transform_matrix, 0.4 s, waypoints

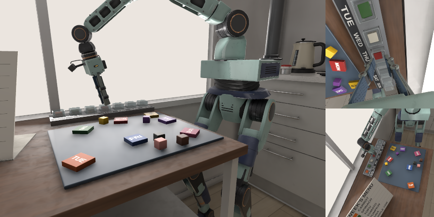R 470 -345 71, -24 5 -97, -18 -98 -1, 32. Base. Camera 868 475 235, -66 -72 -23, -74 68 0
matrix: 0.953 -0.181 -0.243 0.470 -0.174 -0.983 0.051 -0.345 -0.248 -0.006 -0.969 0.071; gripper: 0.032
base: 0.000 0.000 0.000

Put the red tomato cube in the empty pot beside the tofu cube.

matrix: 0.962 -0.181 -0.204 0.470 -0.175 -0.984 0.045 -0.344 -0.209 -0.008 -0.978 0.077; gripper: 0.000
